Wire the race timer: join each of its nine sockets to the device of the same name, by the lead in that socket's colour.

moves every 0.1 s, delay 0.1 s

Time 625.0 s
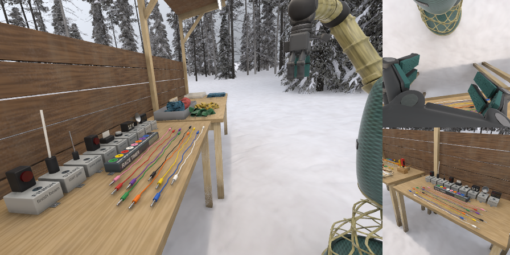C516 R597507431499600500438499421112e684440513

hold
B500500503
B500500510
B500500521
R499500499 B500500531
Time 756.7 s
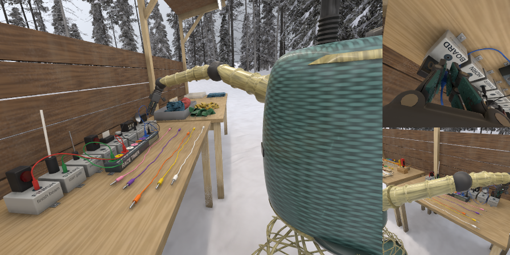C516 R418557611455588486529500404012e540494548

R502514500
R501510500
R500508499
R500507498
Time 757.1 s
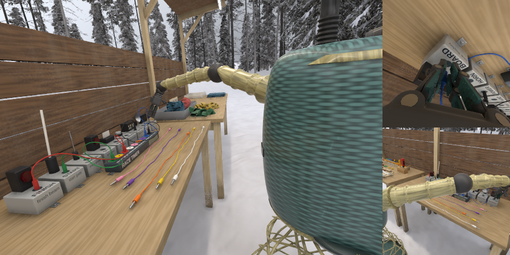C516 R418562611455588486529500404012e540496548

R500507499
hold
hold
R500503500503500494500
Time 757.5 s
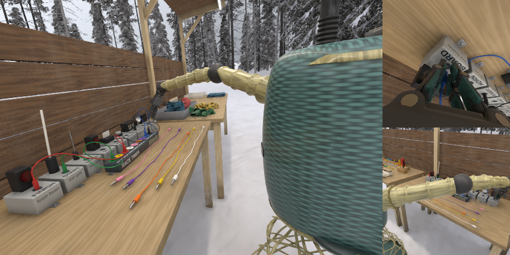C516 R418565611455588486529499404012e540497549

R500507500504500487500
R500510500505500484500
R500513500505500483500
R500513500505500483500
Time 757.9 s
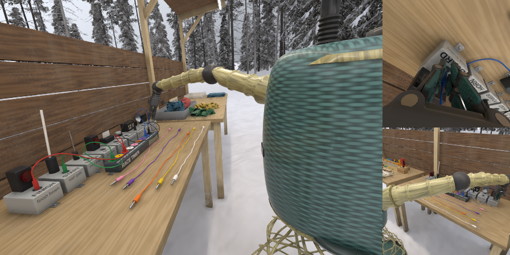C516 R418566611469595490529500404013e531498544

R499518500505500484500
R500523500504500489500
R501524501
R502518501
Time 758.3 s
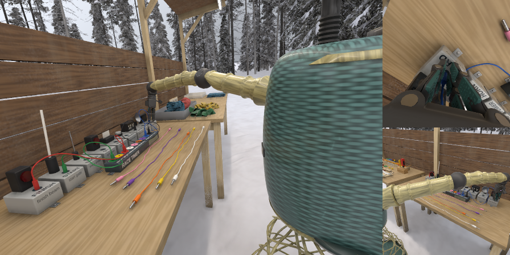C516 R418568611484599496529501404013e519503537

R502518501500500496500
hold
hold
R501508501
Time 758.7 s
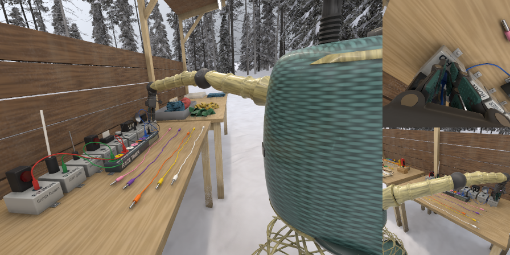C516 R418568611483598495529500404013e519503537

R501499501
R501497501
hold
hold
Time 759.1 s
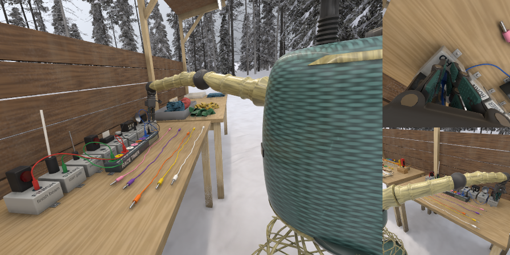C516 R418568611486599495530499405013e517504536

R501497500501501500512
hold
hold
hold
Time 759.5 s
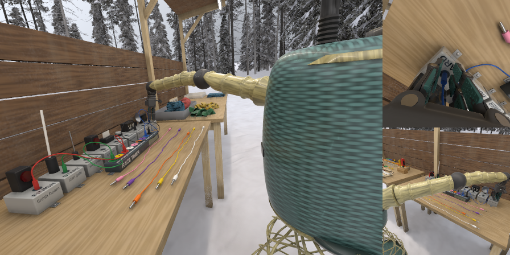C516 R418567611486599496529500404025e518503536

hold
hold
hold
hold
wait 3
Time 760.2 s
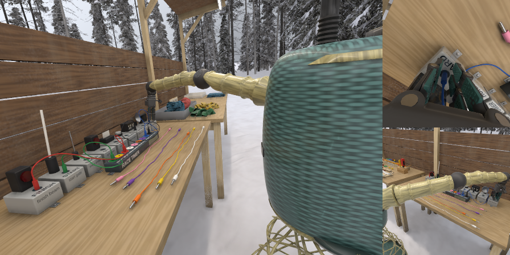C516 R418567611486599496529500404025e518503536

R504488500500500500505
R508476501501499499500
R512466502503497497500
R514463502506494495500
R517463500509491492500
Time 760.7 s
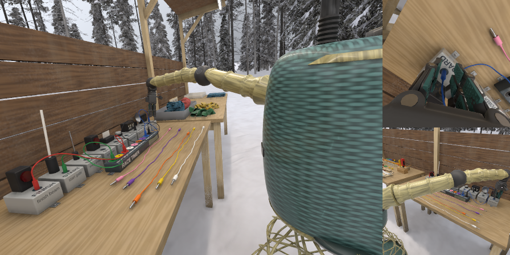C516 R421559612488599498531501405030e520497536

R521463499511489490500
R525468495511489490500e522459497
R529475491510489489500e529458497
R534483488510488489500e532456497
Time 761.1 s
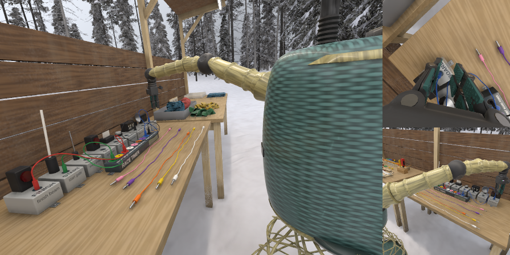C516 R430544612500599512546510412030e527480534

R534490484510488489500e533459496
R534497481509488489500e531464495
R534501481509488489500
R534504480509488489500
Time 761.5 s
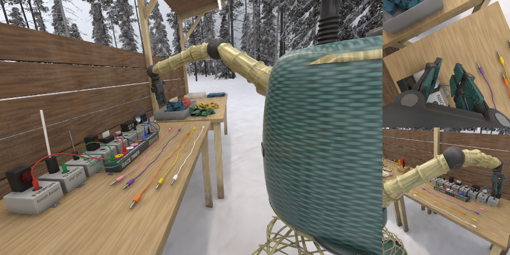C516 R445539606512595528563514424030e542462533

R534505479509487489500
R534506478509487490500e524473489
R535506478509488490500e523474488
R536507478510488490500e520474485
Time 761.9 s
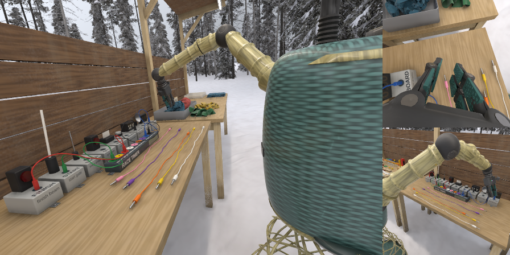C516 R460542597519587545579514440030e553449529

R537507477511488490500e518474481
R538507476511489491500e515474479
R539509475511489491500e511475478
R539514475511490491500e504478477
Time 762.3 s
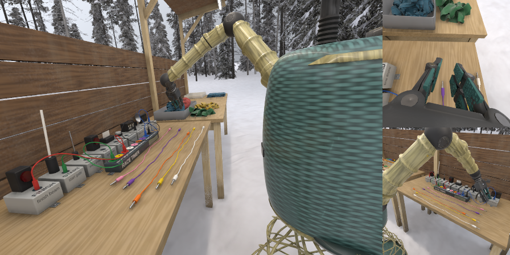C516 R476545588520576562590511458030e562437521

R536520476512491491500e494485478
R530529480512491491500e480494482
R523536483512492492500e467503488
R512537489511494493500e459512494
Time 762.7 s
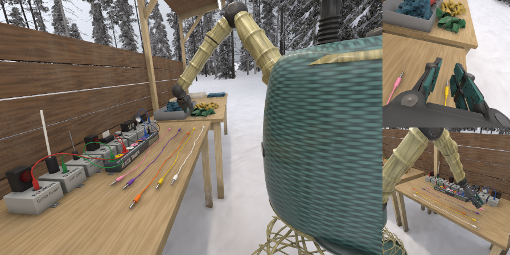C516 R492554578517560578597505475030e560430512

R504534494509496494500e458518498
R500528497505498496500e468518502
R499521498e481515505
R500511499501500500500
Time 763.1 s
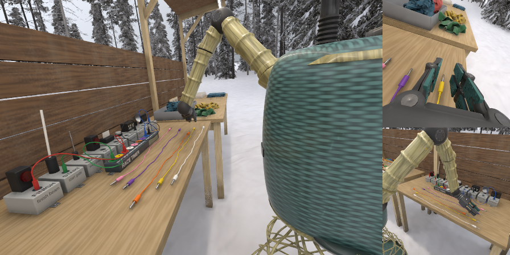C516 R496569574516548587598500482030e544437510

hold
hold
hold
R503508499500500500491
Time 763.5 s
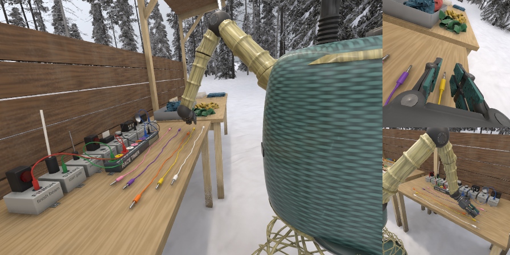C516 R496572574516547587598500482030e541439511

R505517499500501500500
R504520499e491513508
R501518500e493513509
R500514500
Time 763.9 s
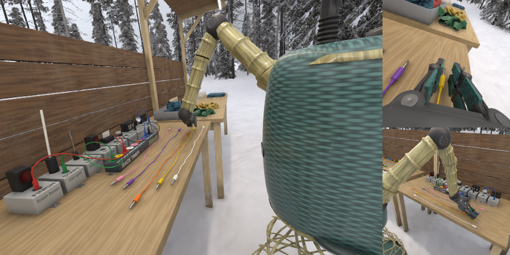C516 R497578574517547587598500481021e538442513

R500511499
hold
R500502499
hold
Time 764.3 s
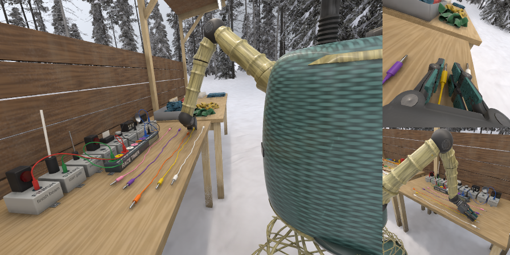C516 R497582574517546587598500481021e535446514

R500502499499500500500
hold
R501502499499500500490
R500502499499500500490
R500502499499500500490
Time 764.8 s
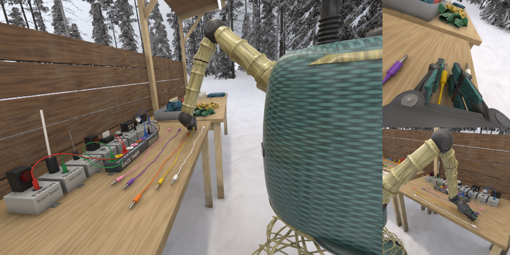C516 R497582574517546587598500481020e535446514

R500502500499500500493
R500502500499500500493
R500502500500500500494
hold
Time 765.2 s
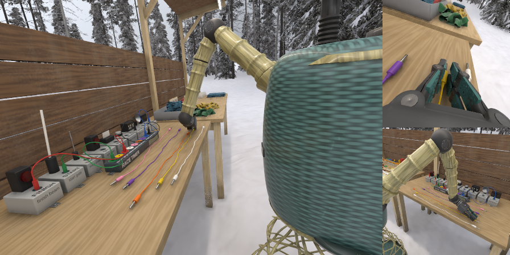C516 R497582574517547587598500481012e535446514

hold
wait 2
R498491496499500500500
R494480492497500500500e513484493
R492468489495500500500e523477491
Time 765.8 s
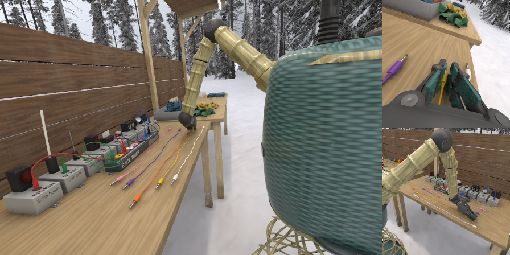C516 R497581573517547587598500481012e536444513

R491462487494501501500e529473489
R489458486492502501500e533473489
R486453486491503501500e536474489
R486452485491503502500e535477490
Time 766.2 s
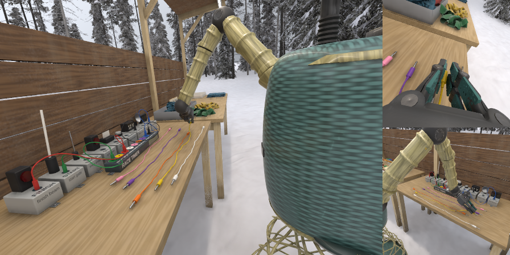C516 R492566568517555582598499480012e548433509

R486452484491504502500e532481492
R483454482490505502500e526486493
R480458478490506503500e518490494
R476464473491506503500e508494495
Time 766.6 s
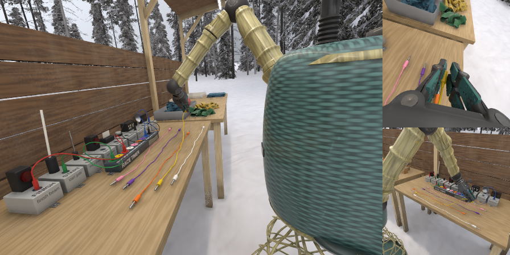C516 R486545561520567571597498475012e562425505

R472469469491507503500e499497495
R470478466491508503500e491500495
R468486463491508504500e485502495
R468493462491508505500e482503496
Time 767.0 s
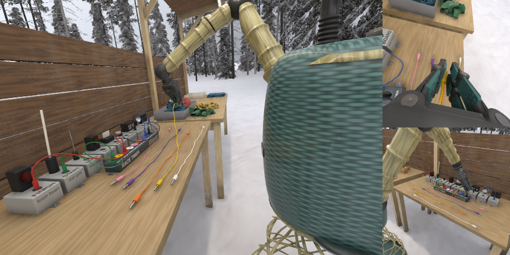C516 R475531547523577559594499465012e563423503

R468496462491509506500e481504497
R469498463491509506500e481505497
R470499463492510507500e482506497
R470498462492510508500
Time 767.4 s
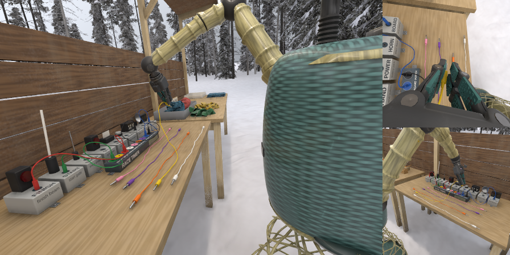C516 R461528530523586545589500453012e555424500

R470498462492510508500
R471498462492510509500
R471500462492511510500e488504499
R472500463491511510500
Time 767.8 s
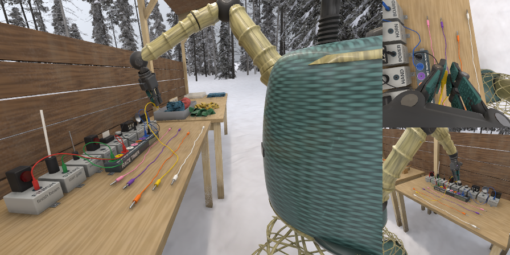C516 R448527513518593531580504440012e548426497

R473499463491510511500
R473500462492510512500
R473500461492511512500
R474500462491511513500
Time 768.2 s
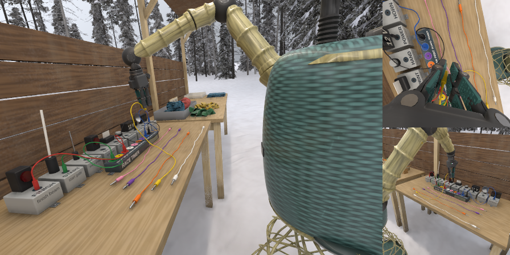C516 R436526497506598516569507428012e544426496

R475501463490510513500e499503503
R476501463490509514500
R476503463490509514500
R477507463490509514500
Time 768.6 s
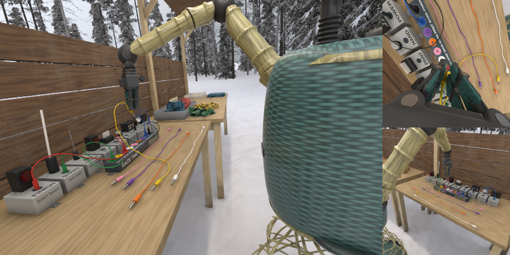C516 R425526480489599502556508418012e543426494

R478514465490508514500
R481526470489507514500
R486538477489506513500
R492546485490505511500
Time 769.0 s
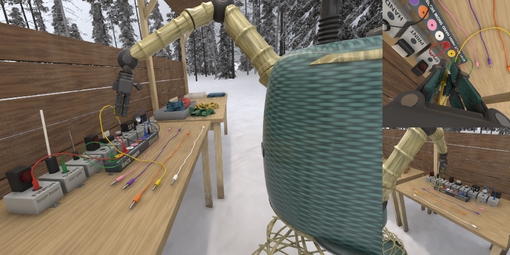C516 R416531464469595490545505411012e541427494

R497548492493504509500
R500545497e484514507
R501538499499501501500e484513504
R501531501e485510500
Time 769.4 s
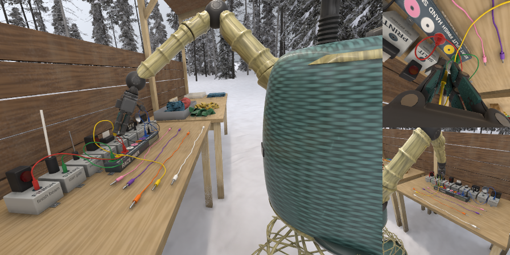C516 R413550460457588482539500408012e535433497

R501523500e489507499
R501512499e494504499
R500504500e498501499
Re500499500
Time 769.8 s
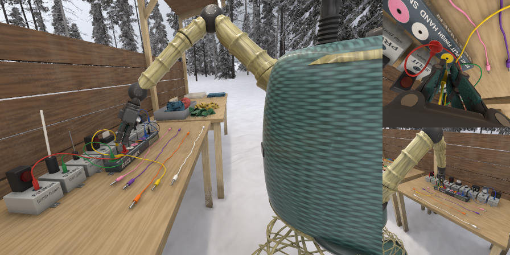C516 R414560460457588482539500408012e530436497

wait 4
R500500500
hold
hold
hold
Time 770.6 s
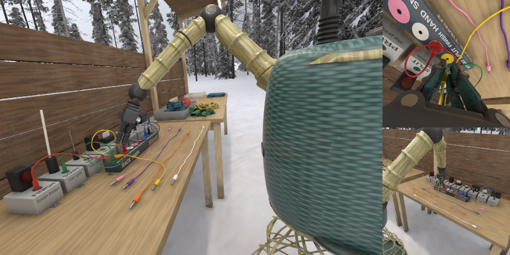C516 R413561460457588482539500408012e530436497

R500506499
R499512499
R499513500
R500510500
R500508500
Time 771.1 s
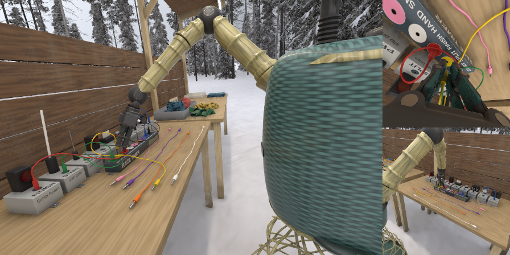C516 R413565460457589482539500408012e527437496

R500507500
R500505500
hold
hold
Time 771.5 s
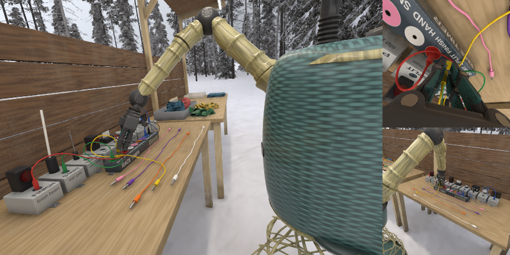C516 R413568460457588482539500408012e525438496

hold
R500504499502500494500
R500508499505500488500
R500510499506500486500
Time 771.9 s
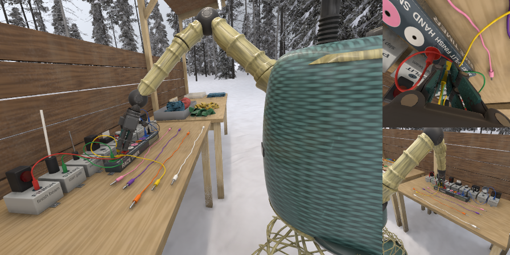C516 R413568460460590483539500408012e524439495

R500509500506500485500
R500512500506500485500
R500514500506500485500
R500514499504500490500
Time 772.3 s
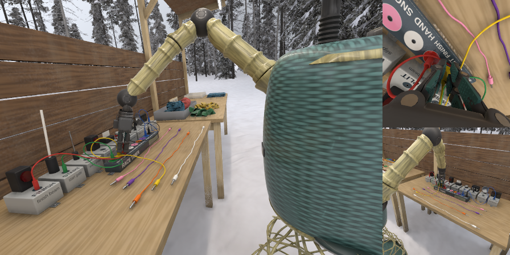C516 R413571460479597491539500408013e517441488

R501516500
R501518500
hold
hold
